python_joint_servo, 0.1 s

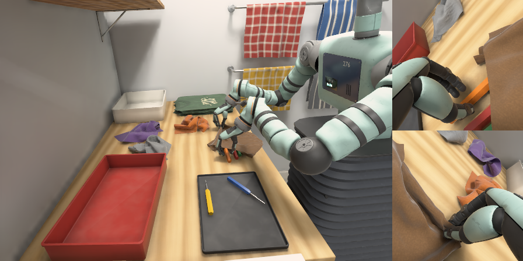R joints 13 37 -7 123 54 -98 62, 460 -278 805, 0 6 -100, 100 -5 0, 0, tips 14 32 106, 18 44 106, 6 44 106. L joints 62 20 -65 101 57 -113 117, 474 -33 805, -1 0 -100, -100 3 1, 20, tips 13 -23 105, 18 -56 105, 3 -56 105. Torso joints 210. Base. Camera 619 715 1258, -4 -90 -43, -100 6 -5
right.servo_j([0.232, 0.649, -0.119, 2.146, 0.947, -1.708, 1.074])
right.gripper.move(0.000)
right.move_thumb(0.014, 0.032, 0.106)
right.move_index(0.018, 0.044, 0.106)
right.move_middle(0.006, 0.044, 0.106)
left.servo_j([1.085, 0.348, -1.129, 1.766, 0.990, -1.981, 2.039])
left.gripper.move(0.020)
left.move_thumb(0.013, -0.023, 0.105)
left.move_index(0.018, -0.056, 0.105)
left.move_middle(0.003, -0.056, 0.105)
torso.move(0.210)
base.move(0.000, 0.000, 0.000)

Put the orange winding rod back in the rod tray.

right.move_thumb(0.017, 0.067, 0.087)
right.move_index(0.015, 0.020, 0.094)
right.move_middle(0.004, 0.032, 0.099)
left.servo_j([1.081, 0.339, -1.139, 1.752, 0.972, -1.964, 2.036])
left.move_index(0.018, -0.057, 0.105)
left.move_middle(0.003, -0.055, 0.105)
